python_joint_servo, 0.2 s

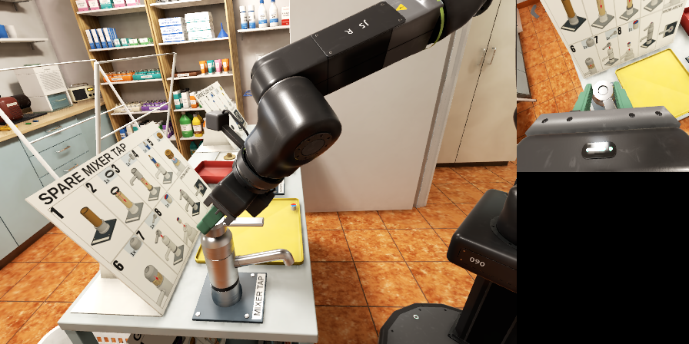R joints 30 41 67 145 -41 55, 638 -363 1052, 29 -60 -75, -90 -44 0, 39. Torso joints 479. Camera 793 -28 1308, -55 -71 -45, -77 64 -8
arm.servo_j([0.515, 0.717, 1.175, 2.527, -0.715, 0.963])
arm.gripper.move(0.039)
torso.move(0.479)

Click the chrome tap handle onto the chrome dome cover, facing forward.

arm.servo_j([0.517, 0.717, 1.173, 2.538, -0.722, 0.952])
arm.gripper.move(0.000)
